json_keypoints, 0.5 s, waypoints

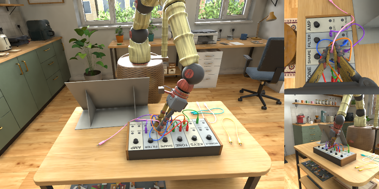R 634 73 96, 0 -45 -89, -100 0 0, 11. Base. Camera 1210 -8 576, -88 1 -48, 3 100 -4
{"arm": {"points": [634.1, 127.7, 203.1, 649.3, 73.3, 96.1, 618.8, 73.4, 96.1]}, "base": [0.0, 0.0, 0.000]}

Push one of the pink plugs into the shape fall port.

{"arm": {"points": [633.3, 131.2, 190.2, 643.2, 73.8, 84.7, 622.4, 73.9, 84.8]}, "base": [0.0, 0.8, 0.000]}
